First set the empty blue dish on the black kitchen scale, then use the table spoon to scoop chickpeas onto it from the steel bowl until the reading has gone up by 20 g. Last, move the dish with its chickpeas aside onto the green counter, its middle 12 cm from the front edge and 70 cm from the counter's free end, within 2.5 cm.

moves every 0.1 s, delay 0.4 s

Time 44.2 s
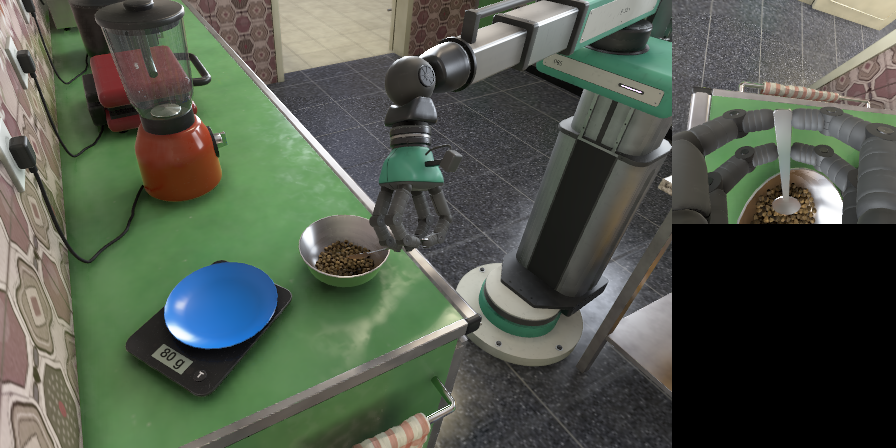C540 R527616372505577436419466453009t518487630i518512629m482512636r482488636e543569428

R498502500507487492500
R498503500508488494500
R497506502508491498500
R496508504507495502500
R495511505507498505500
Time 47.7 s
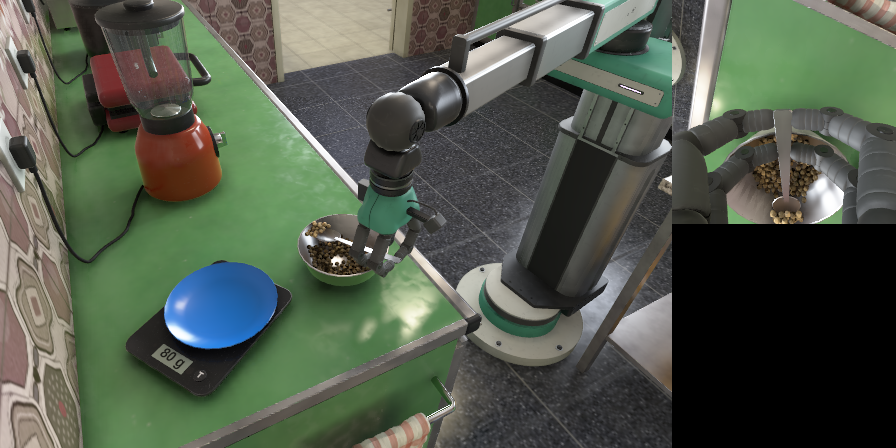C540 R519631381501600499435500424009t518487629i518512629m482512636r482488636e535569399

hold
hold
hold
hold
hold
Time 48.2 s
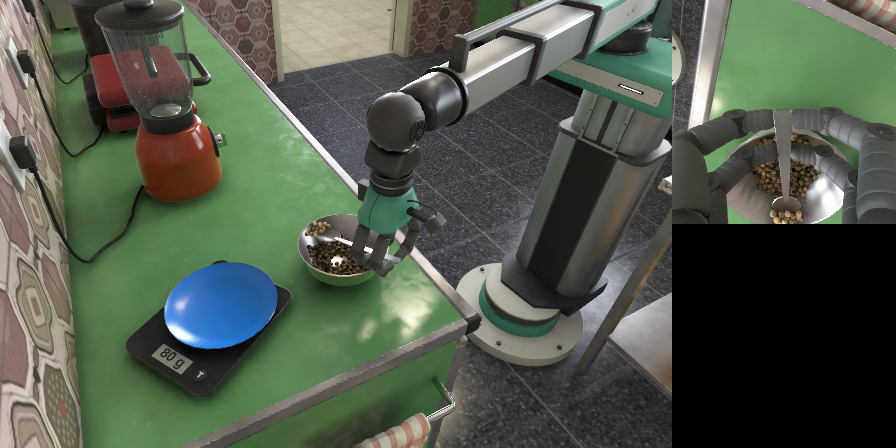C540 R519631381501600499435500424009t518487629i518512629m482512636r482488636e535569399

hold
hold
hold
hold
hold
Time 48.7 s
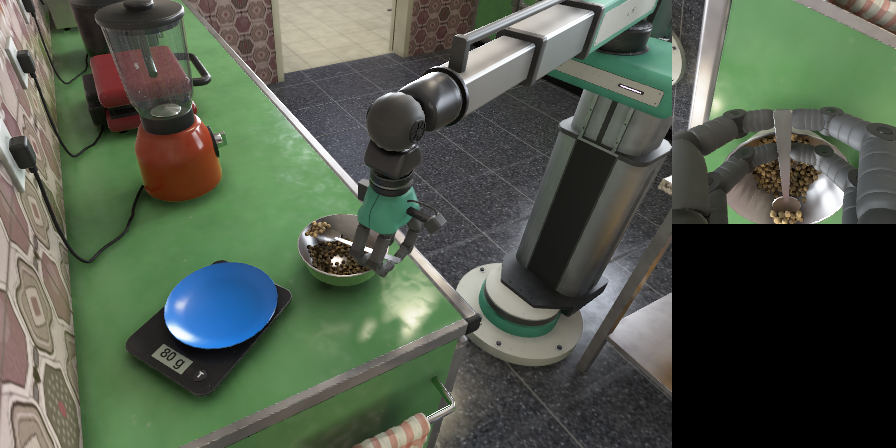C540 R519631381501600499435500424009t518487629i518512629m482512636r482488636e535569399

hold
hold
hold
hold
hold
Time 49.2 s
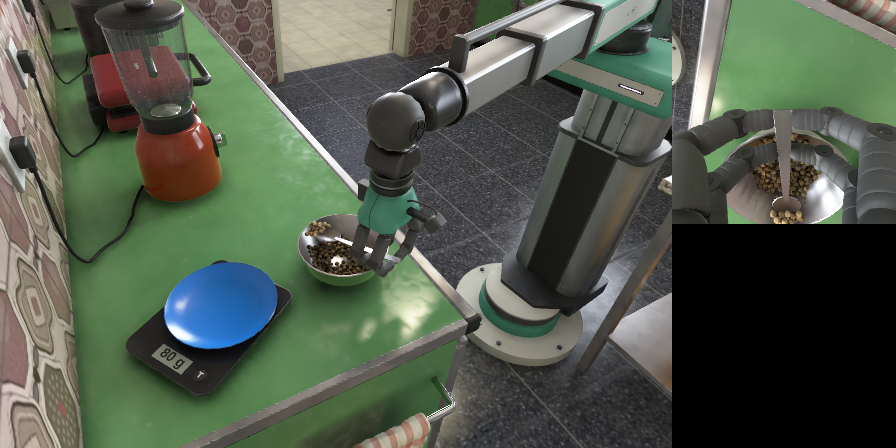C540 R519631381501600499435500424009t518487629i518512629m482512636r482488636e535569399

hold
hold
hold
hold
hold
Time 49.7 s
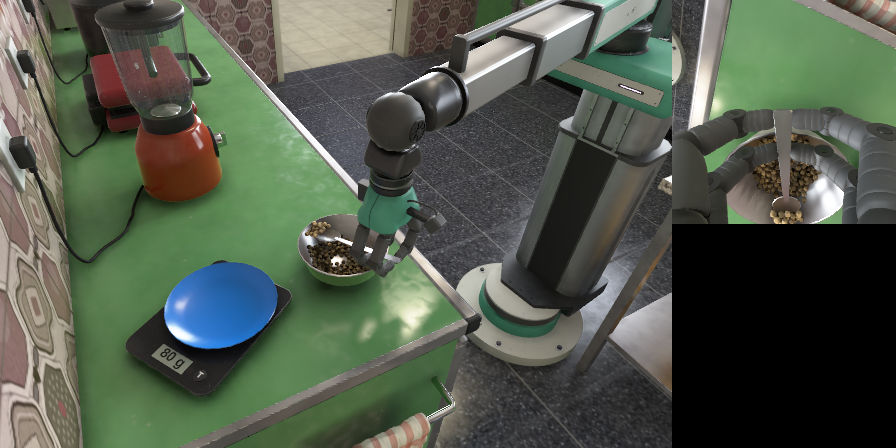C540 R519631381501600499435500424009t518487629i518512629m482512636r482488636e535569399

hold
hold
hold
R501500499501500501500
R502500498502500502500
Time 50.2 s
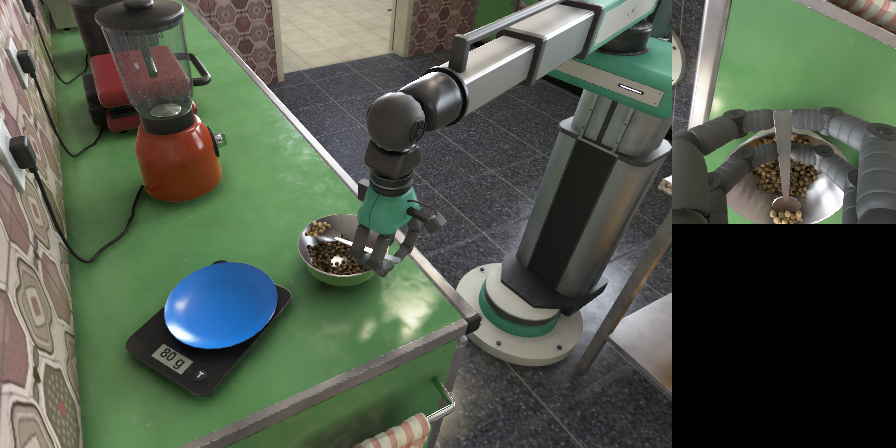C540 R519631381501600499435500424009t518487629i518512629m482512636r482488636e535569399

R502500497503500503500
R504499497503500504500
R506499495504500505500
R507499493505500506500
R508499491505500507500
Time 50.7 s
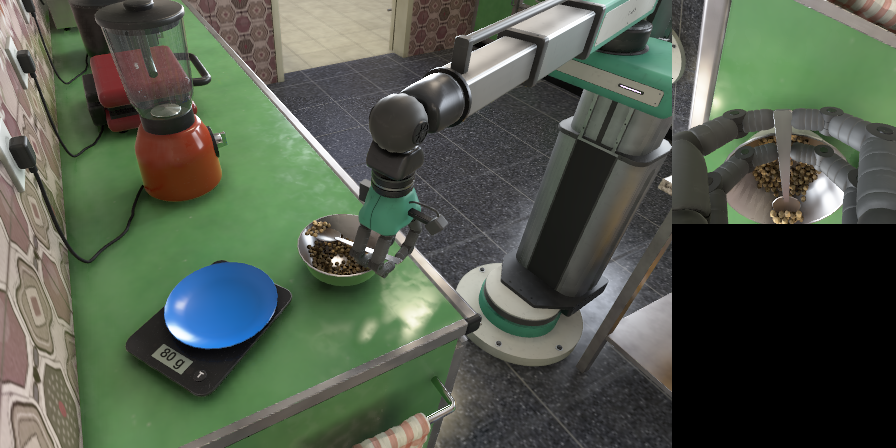C540 R519631381500600501435500424009t518487629i518512629m482512636r482488636e536569398

R510497490506500507500
R511496489506500507500
R509497487505499506500
R506497487504498506500
R501497486504498505500
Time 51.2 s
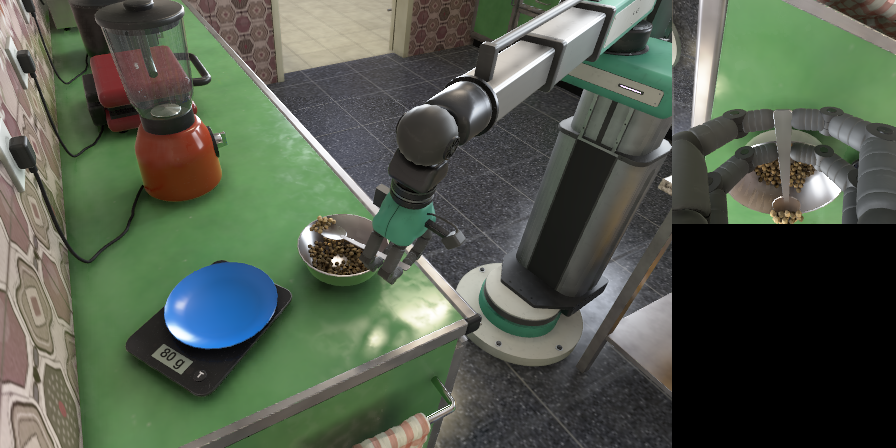C540 R522630377490599509435500424009t518487629i518512629m482512636r482488636e545569391

R496497486503498504500
R490498486502497503500
R486499487501497502500
R482500487501496500500
R479500487501496500500
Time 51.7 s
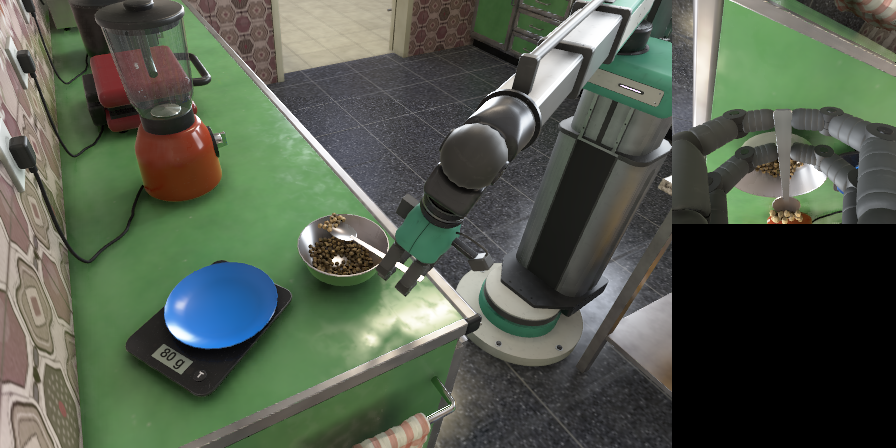C540 R525628371478596518437500422009t518487629i518512629m482512636r482488636e553569380

R478500487500496500500
R478500487499496500500
R478500487500496501500
R478500487500496501500
R478500488500496500500
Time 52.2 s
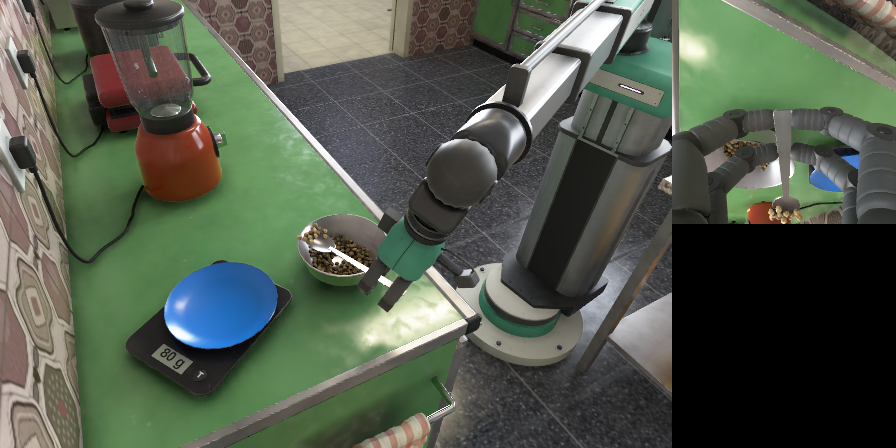C540 R516628363475595519442501418009t518487629i518512629m482512636r482488636e547569372

R478501488500496500500
R480501488498497499500
R482502489497497497500
R484503490496497496500
R486504491494498495500
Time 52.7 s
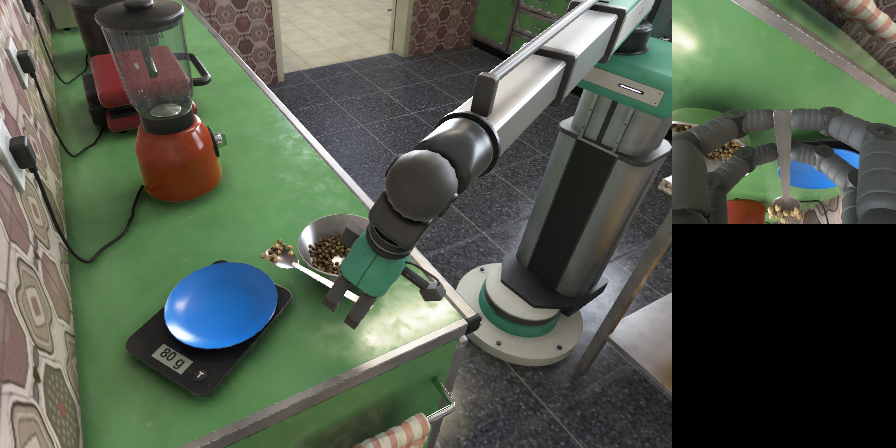C540 R504628356473595516449500414009t518487629i518512629m482512636r482488636e536569366

R489504493492500494500
R491502494491500494500
R492502495489501494500
R494501497488502494500
R496499499487502495500
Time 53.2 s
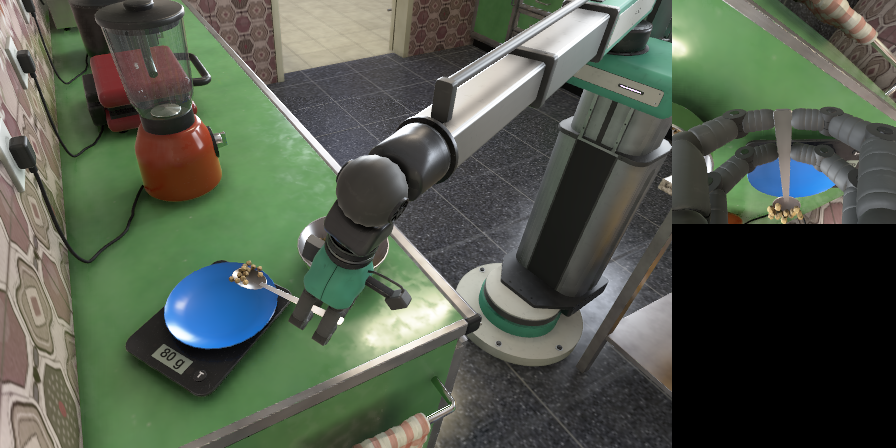C540 R494629350478597509453497412009t518487629i518512629m482512636r482488636e524569364

R496497500486502496500
R496495501485503496500
R497493501486503496500
R497492502486503496500
R497490503486503496500
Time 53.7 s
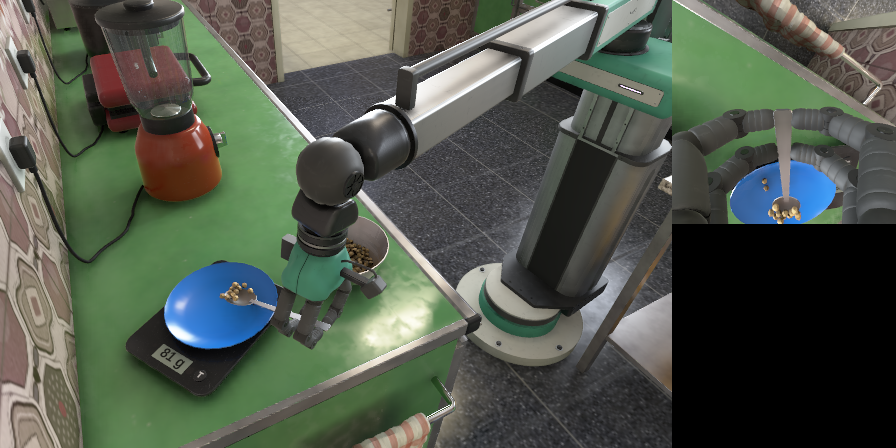C540 R491630347489599488450484415009t518487629i518512629m482512636r482488636e514569373

R496490504487503497500
R497490503488503497500
R498491503490502498500
R497492503492502498500
R498494502494501499500
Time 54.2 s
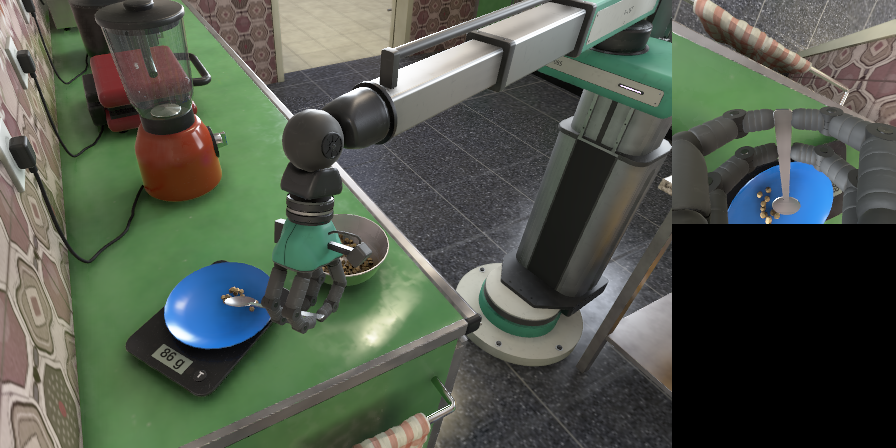C540 R489626348495592462444465425009t518487629i518512629m482512636r482488636e510569388

R499496501497500499500
hold
hold
R500500500500500500500
hold
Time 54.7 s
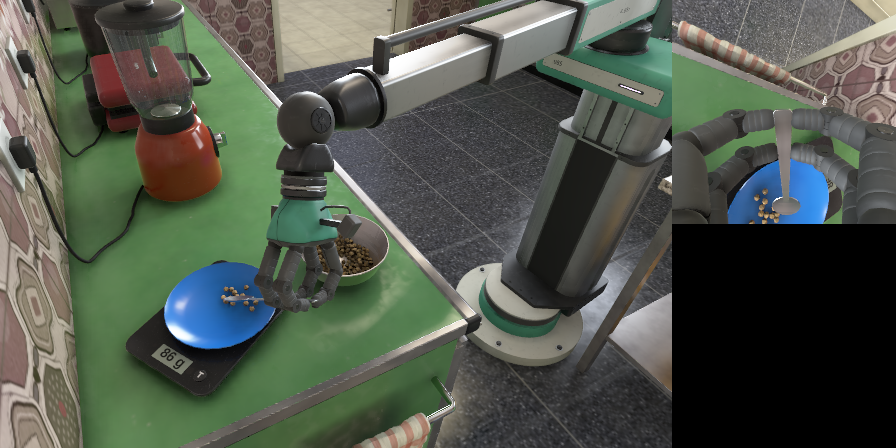C540 R487621349496584446439455434009t518487629i518512629m482512636r482488636e509569398

R502500501500500501500
R509501503501501504500
R517501506502501508500
R526501511503501512500
R531500513504503515500
R528498510502507512500
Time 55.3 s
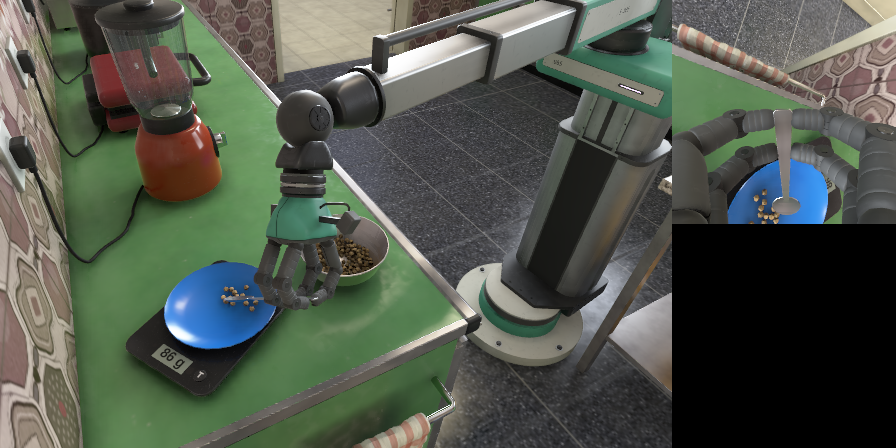C540 R488621349496584445439455435009t518487629i518512629m482512636r482488636e509569399

R522497505500511507500
R516498502499514503500
R513498500498517501500
R511498500498518500500
R509498502498518499500
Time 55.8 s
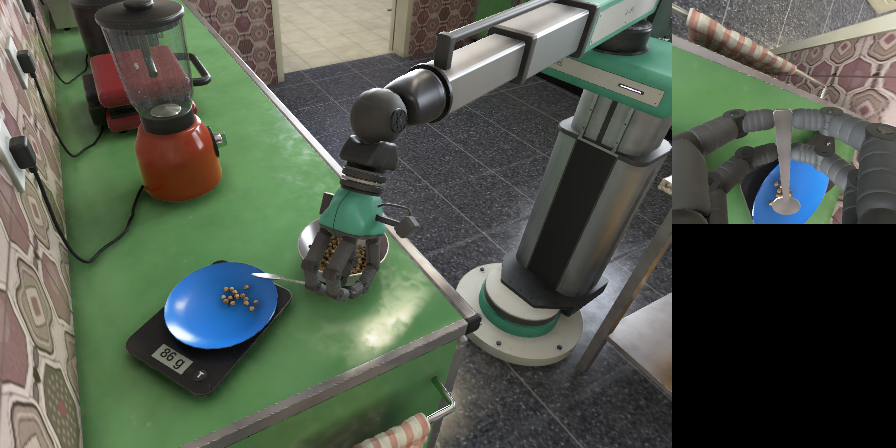C540 R500621354476583450445446436009t518487629i518512629m482512636r482488636e533569402

R508498503497518499500
R507498504497518500500
R506499505497517500500
R506499506497517500500
R505499508497518500500
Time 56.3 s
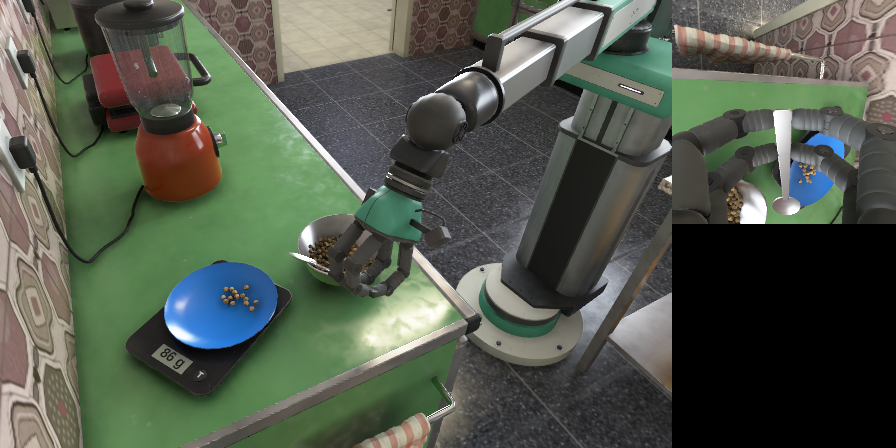C540 R507619355460581458430443457009t518487629i518512629m482512636r482488636e548569399

R504499509497517499500
R502500508494511496500
R501500506490505494500
R500499505487501492500
R499498505486498491500
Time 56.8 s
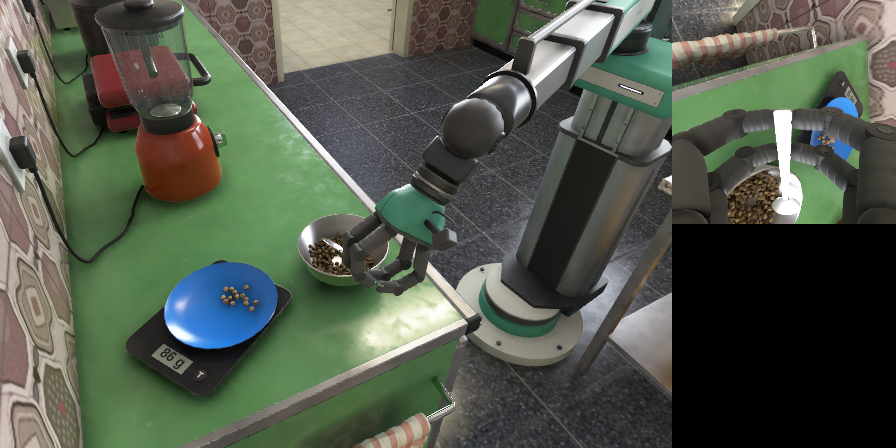C540 R510618358448579469420442487009t518487629i518512629m482512636r482488636e558569397

R498496506486497490500
R498496506487496489500
R498497506490493488500
R498498505492491488500
R499498504493490488500
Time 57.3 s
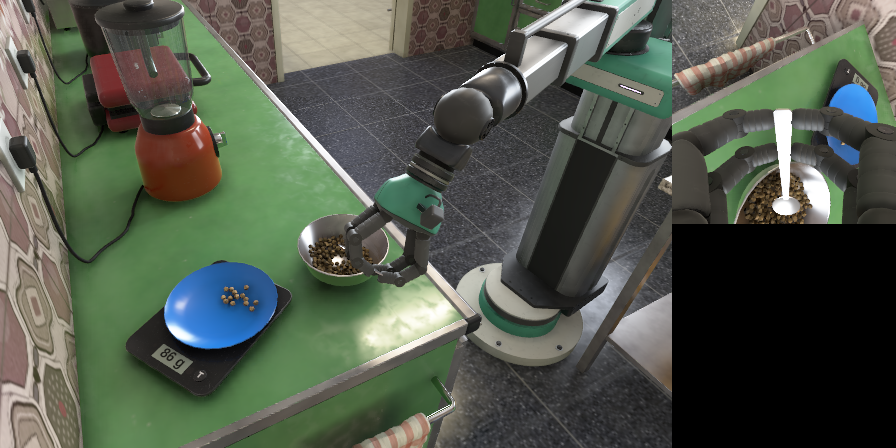C540 R511618361454579459413452505009t518487629i518512629m482512636r482488636e555569406

R499497503493489487500
R497498503495488487500
R498499502498488488500
R499501501501487489500
R499502501503487490500
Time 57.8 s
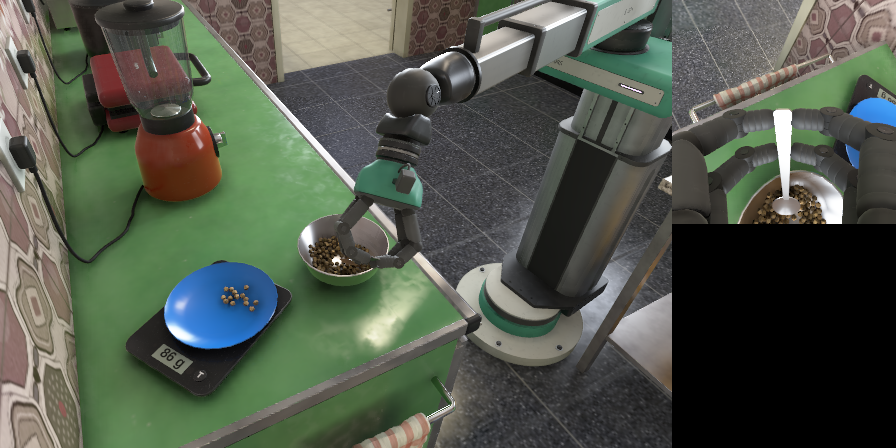C540 R511616364478576439404473501009t518487629i518512629m482512636r482488636e542569418

R498504502505490493500
R498507505507493497500
R498510507509497500500
R498513508511499502500
R498513508512500503500
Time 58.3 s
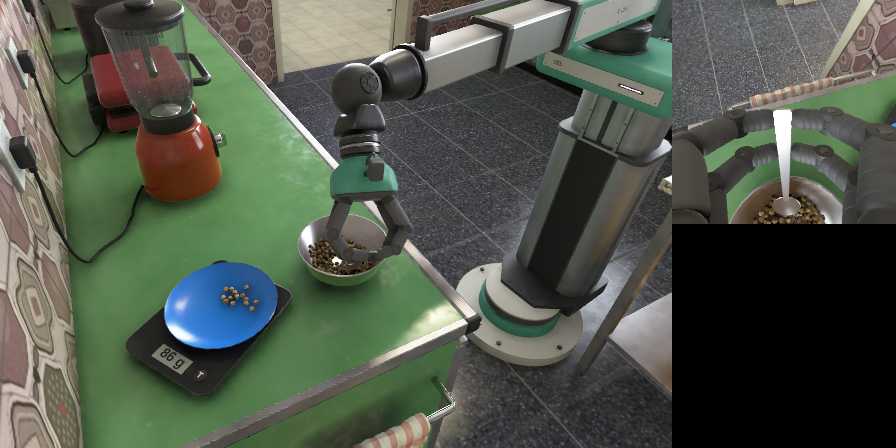C540 R511616365511576436403495478009t518487630i518512629m482512636r482488636e524569420

R498512507511500503500
R498510506509500503500
R498508505508500503500
R499508503509500503500
R500509500511500504500
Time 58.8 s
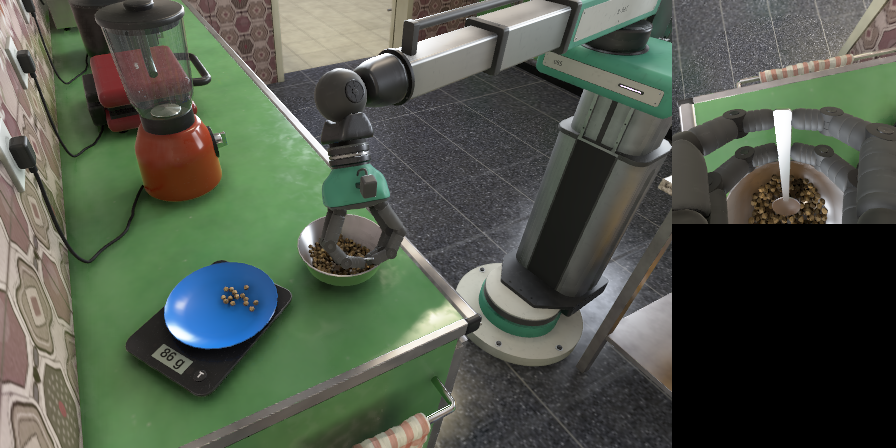C540 R510622369515586450404500472009t518487630i518512629m482512636r482488636e520569415

R500508500511500504500
R499506503510500503500
R498505505509500503500
R498504504508500503500
R499503503508500502500
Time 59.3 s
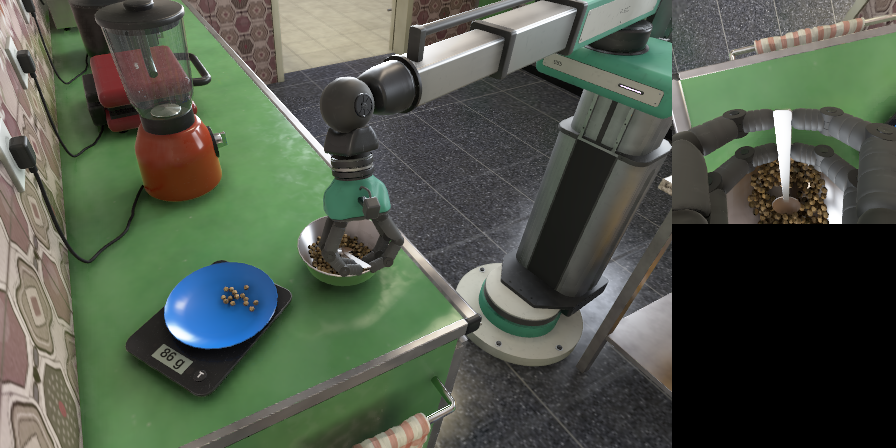C540 R509627371510594467404500472009t518487630i518512629m482512636r482488636e522569408

R500503502508500502500
R500502501509500503500
R500502501509500503500
R500501500507500502500
R500500500505500502500
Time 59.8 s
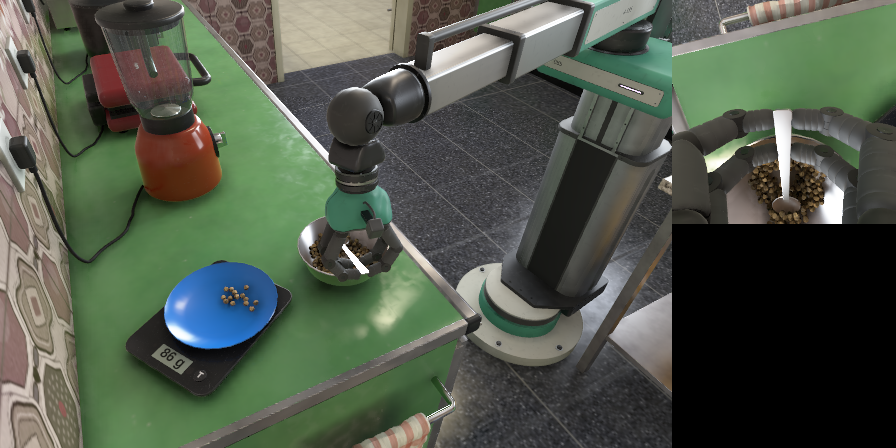C540 R508630374505599484404500472009t518487630i518512629m482512636r482488636e524569401

R500500500
hold
hold
hold
hold
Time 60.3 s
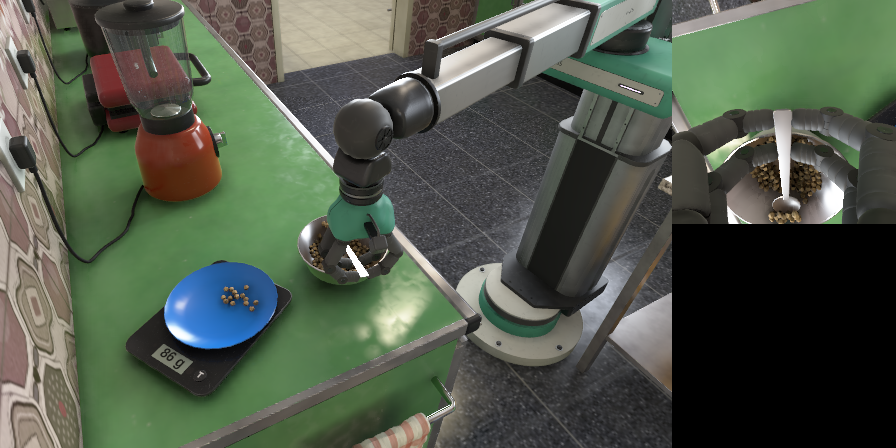C540 R508631375500600497404500472009t518487630i518512629m482512636r482488636e526569394

hold
hold
hold
hold
R500500500501500500500
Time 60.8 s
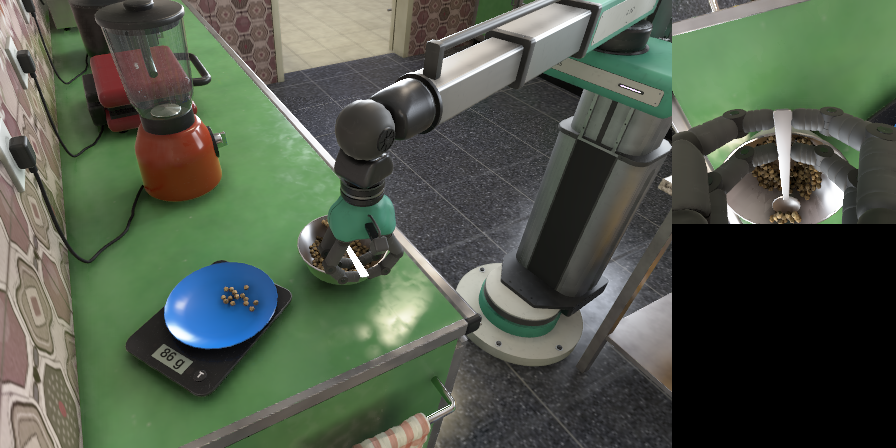C540 R508631375500600498404500472009t518487630i518512629m482512636r482488636e526569394

R500500499502500500500
R501500498503500500500
R501500497504500501500
R501500495505500502500
R502500493506500502500
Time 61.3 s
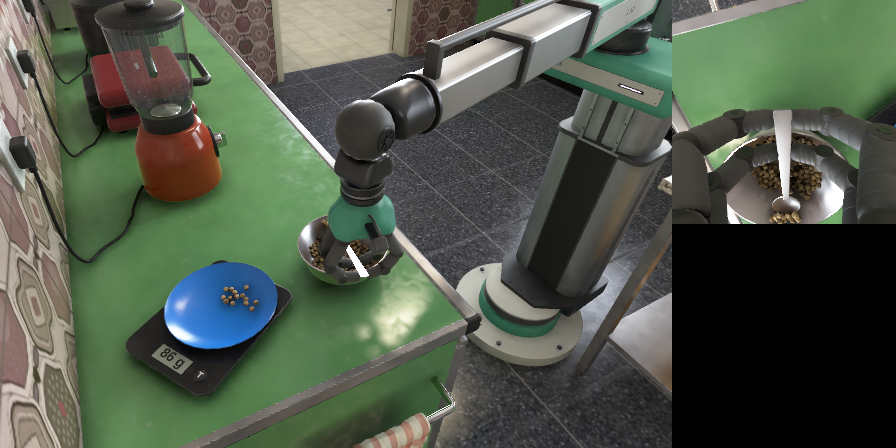C540 R508631375500600498404500472009t518487630i518512629m482512636r482488636e526569393

R503499490507500502500
R504498488508500503500
R505497486509499503500
R505497484508498503500
R504497483508497502500
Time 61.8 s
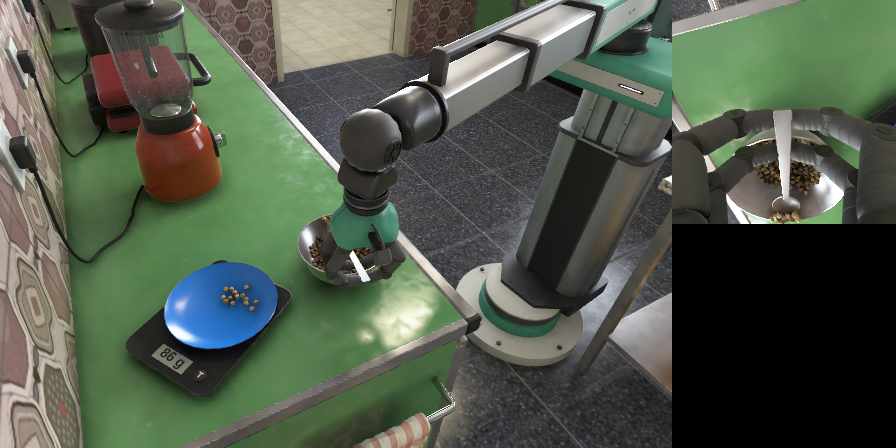C540 R509631373498600507404500472009t518487630i518512629m482512636r482488636e527569387

R503496484507496502500
R501497483506494502500
R499497485504493502500
R496498487503492501500
R494499488502491501500
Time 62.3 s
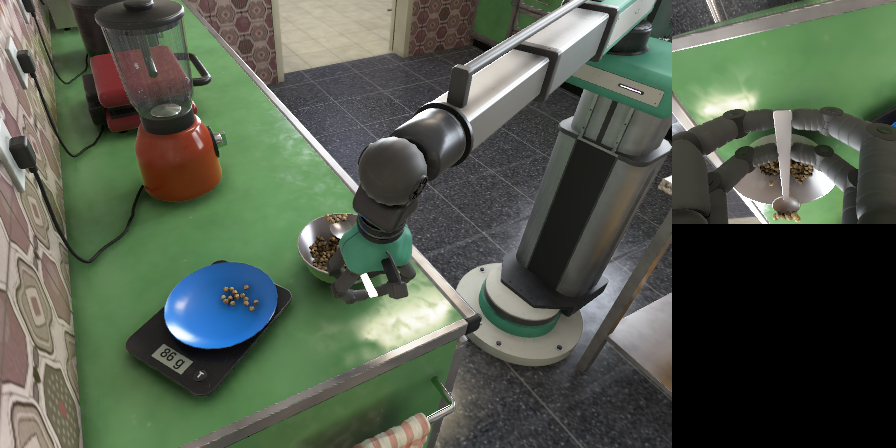C540 R511629365493597522405500469009t518487630i518512629m482512636r482488636e531569371

R491499489501490501500
R489500490500489500500
R488500491500488500500
R487500492500488500500
R487500492500489500500
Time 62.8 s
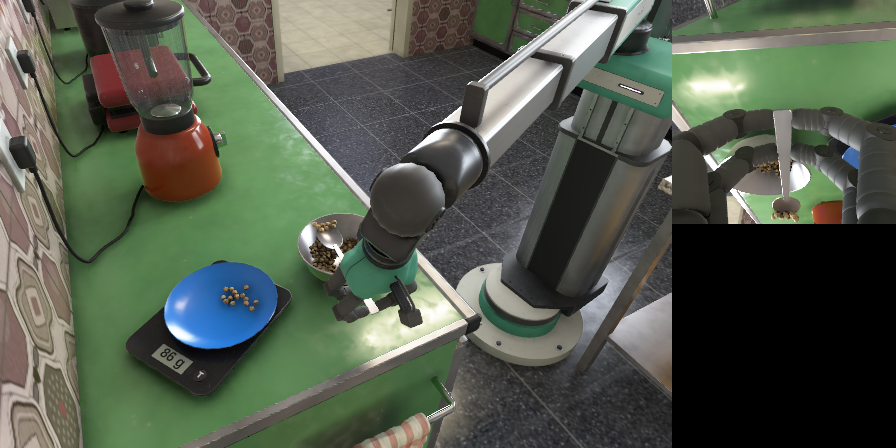C540 R509628357487595528410500456009t518487630i518512629m482512636r482488636e533569360

R486500493500489501500
R486500494500488501500
R486500494500488500500
R486500494500489500500
R486501494499489500500
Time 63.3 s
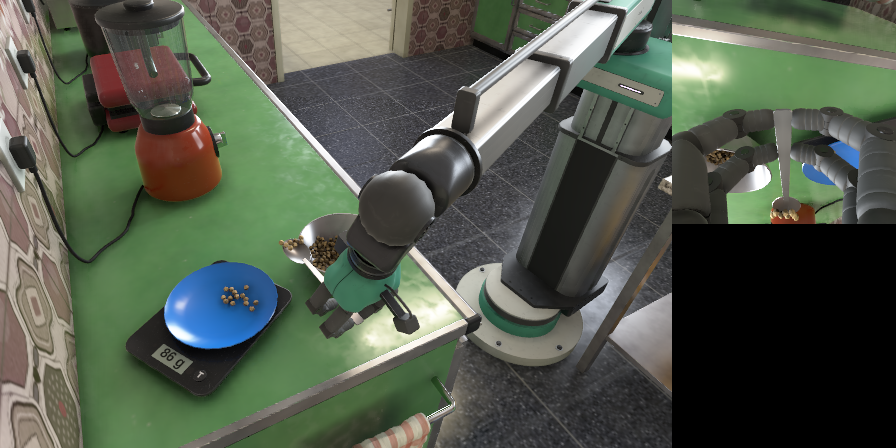C540 R502628352481595524422501437009t518487630i518512629m482512636r482488636e529569357

R486501495498491499500
R486502495497492498500
R486503494496493496500
R487504494494495495500
R489504494492498495500
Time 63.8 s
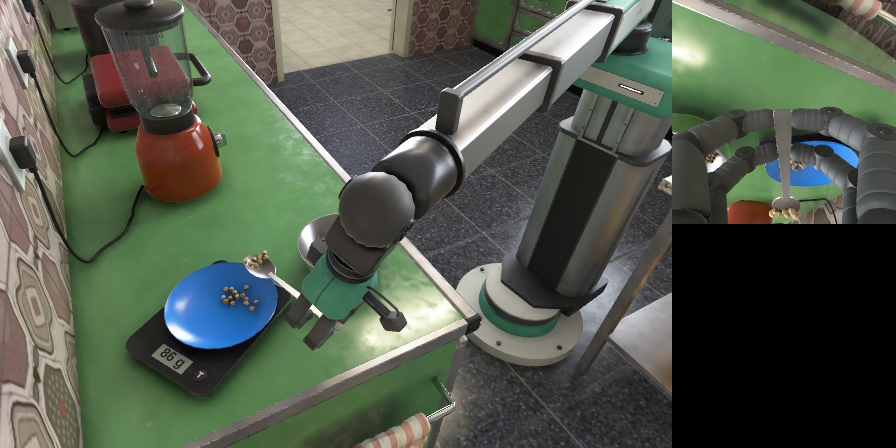C540 R494628349476595519438500422009t518487630i518512629m482512636r482488636e524569357

R492503495490500495500
R493502496488501494500
R494501497487501495500
R495499499487502496500
R496497500486503496500
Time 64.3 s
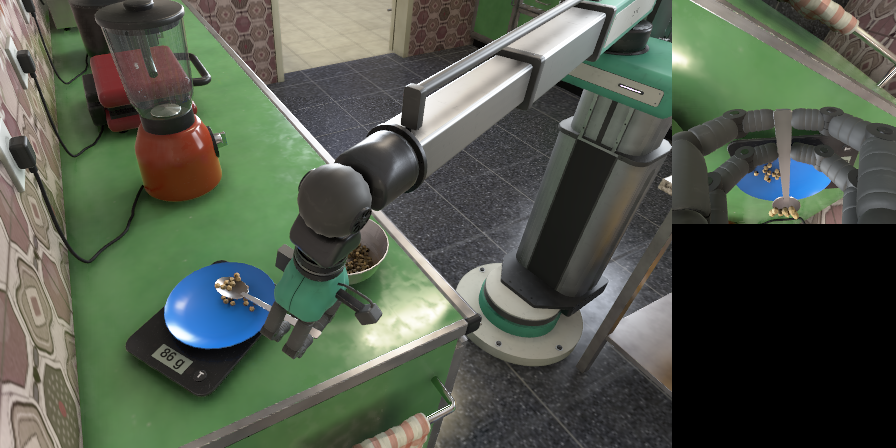C540 R487630345482598507447496416009t518487630i518512629m482512636r482488636e515569360

R497495501485503497500
R497493502485503498500
R497492503486503498500
R497491503486503497500
R496490503486503497500
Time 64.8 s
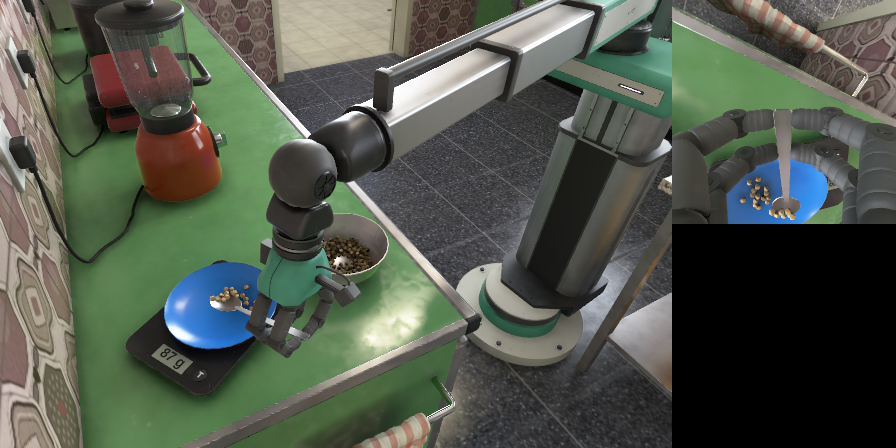C540 R484630343490598483443480420009t518487630i518512629m482512636r482488636e508569372

R497490503488503498500
R498491503490502499500
R498492503492501499500
R498494503494501499500
R499496501496501499500
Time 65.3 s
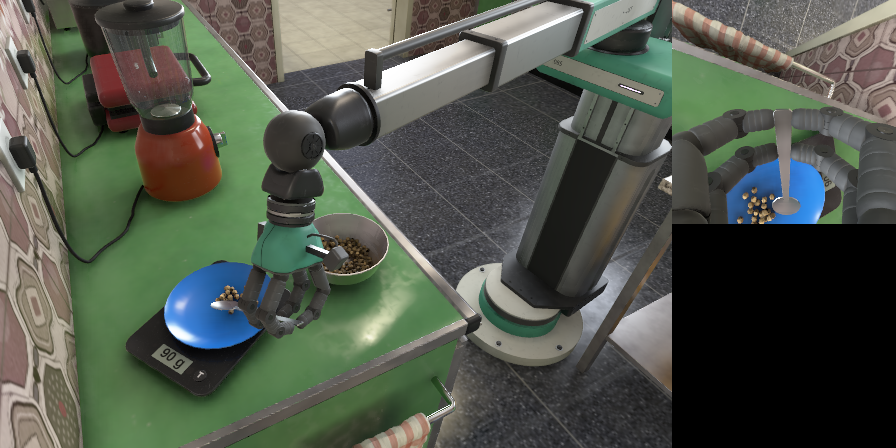C540 R482625344493590457437462432009t518487630i518512629m482512636r482488636e505569387

hold
hold
hold
R509501503501500504500
R518502507503500508500
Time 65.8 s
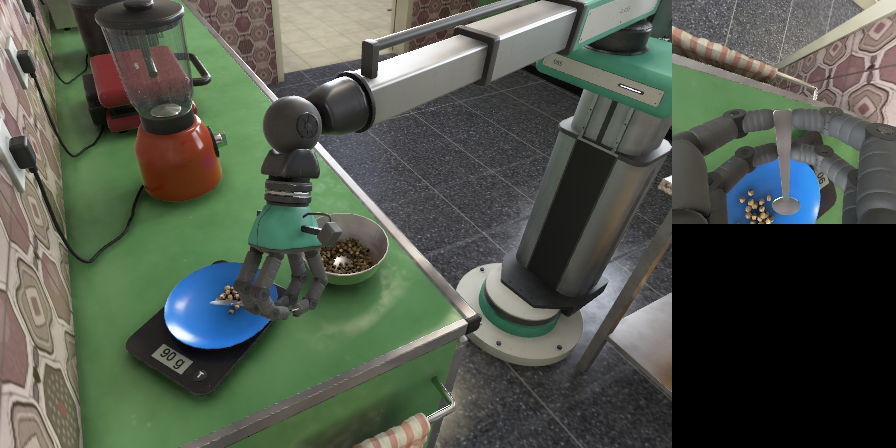C540 R481621345493583445434455440009t518487630i518512629m482512636r482488636e505569395

R527501511504501511500
R532500515505502514500
R535499518503502512500
R536497520501503507500
R535497522499503503500
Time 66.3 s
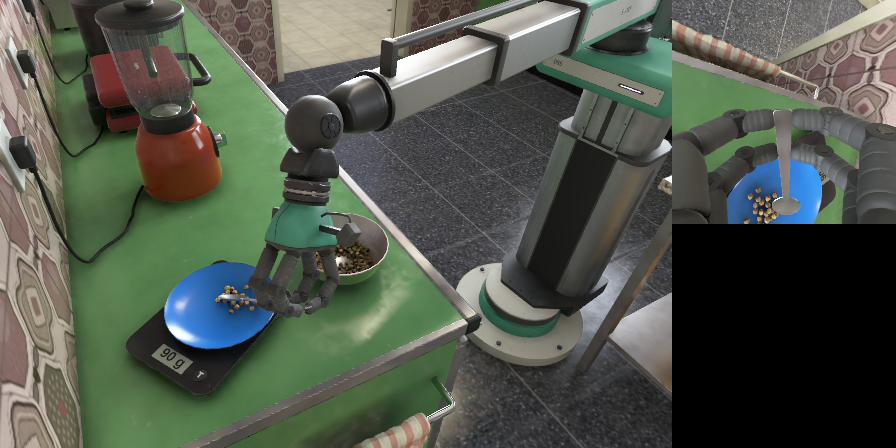C540 R487621347486584448438452438009t518487630i518512629m482512636r482488636e511569395

R536497523498503500500
R536498525497504498500
R535498525496504498500
R536497524496504498500
R535498524497504498500
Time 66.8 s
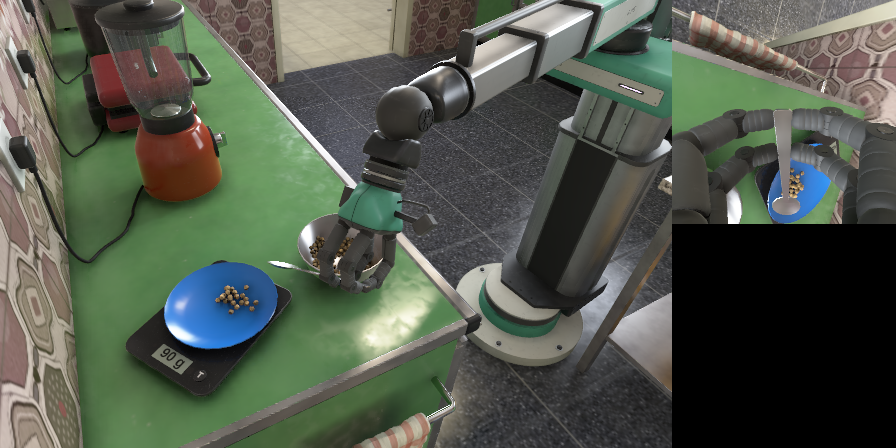C540 R506620357471582451443444440009t518487630i518512629m482512636r482488636e539569404

R528498520498503499500
R519498514498502499500
R509500506
R502500502
hold
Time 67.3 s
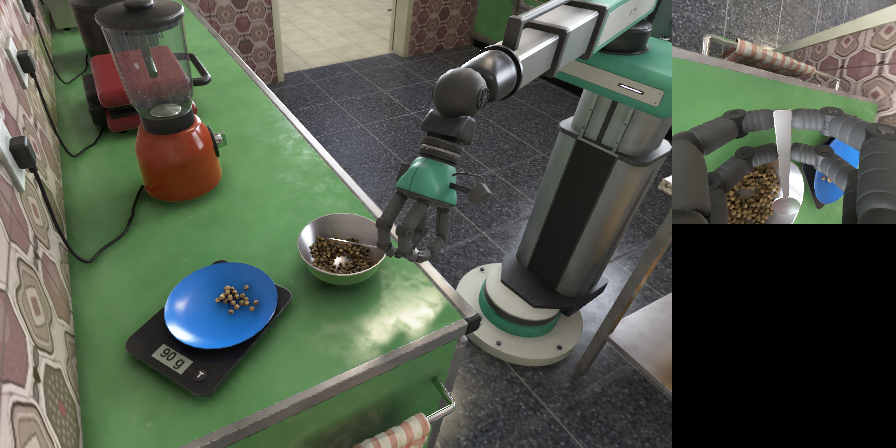C540 R526618371470580448436443448009t518487630i518512629m482512636r482488636e559569420

R500500500
hold
R500501500
R500502500
hold
hold
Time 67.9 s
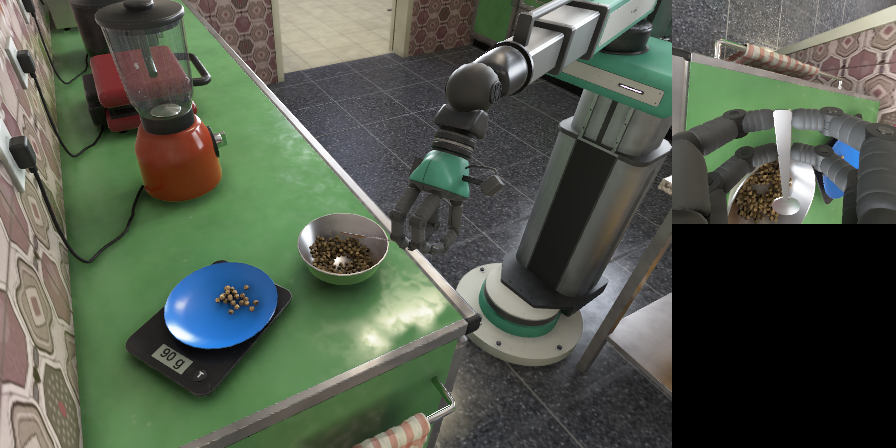C540 R529618373470579447435442450009t518487630i518512629m482512636r482488636e565569424

hold
R500500501498500497500
R499500501497499493500
R497500502495498489500
R497499502494497486500
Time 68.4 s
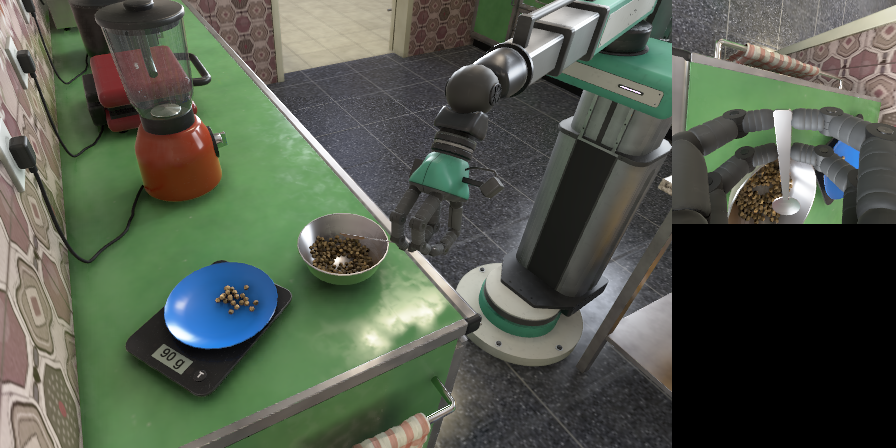C540 R529619373470579447435442450009t518487630i518512629m482512636r482488636e565570424

R496497503494497485500
R495495503494497485500
R495496504496495485500
R496498504499493485500
R496498502501491486500
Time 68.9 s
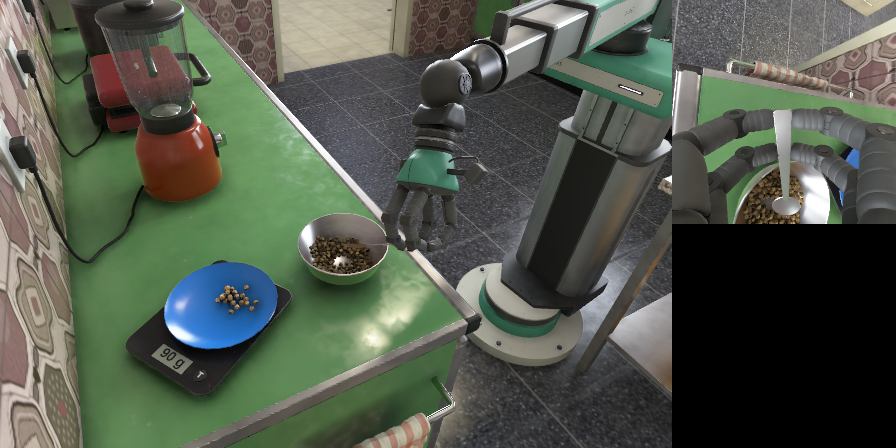C540 R529618374487579440427451452009t518487630i518512629m482512636r482488636e556570427

R496498502502490486500
R496497502503490486500
R496497502503490488500
R497499501505488490500
R499501500507487492500
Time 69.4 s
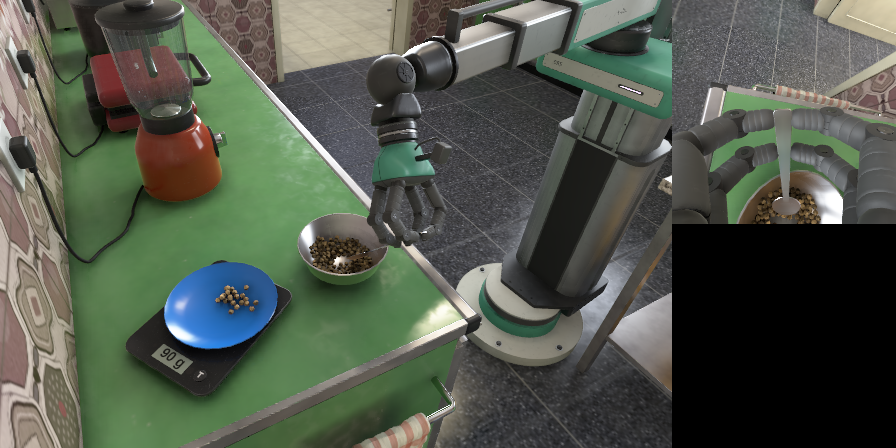C540 R527616375517576437422471445009t518487630i518512629m482512636r482488636e539570430

R499503499508488494500
R498504500508490496500
R496506502508493500500
R495510504507496504500
R495512505507499507500
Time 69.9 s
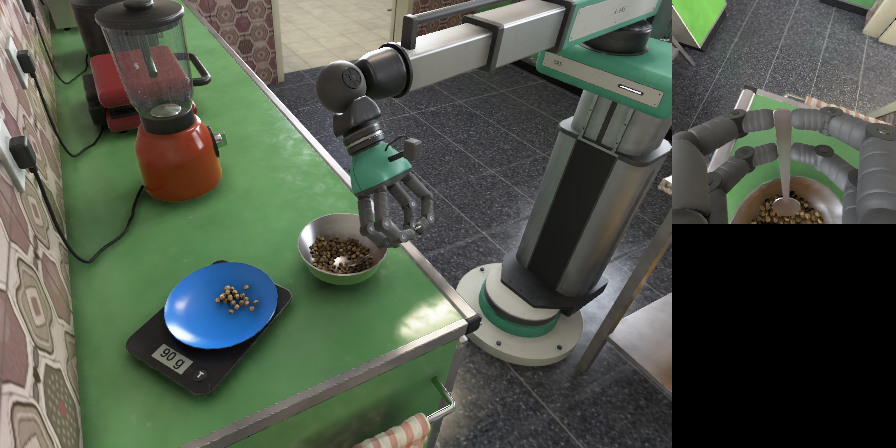C540 R527616377544575451432492427009t518487630i518512629m482512636r482488636e521570423

R494513505507500509500
R494513504507500510500
R496512503507500510500
R498511502507500509500
R498509501506500509500
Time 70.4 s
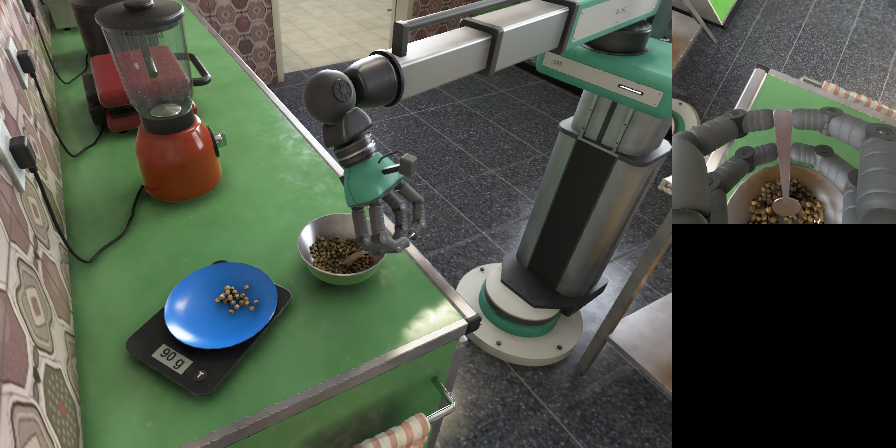C540 R525621379544583466439500421009t518487630i518512629m482512636r482488636e516570415

R498508501506500509500
R498507501506500508500
R498506501506500508500
R497505502505500507500
R496504503504500506500
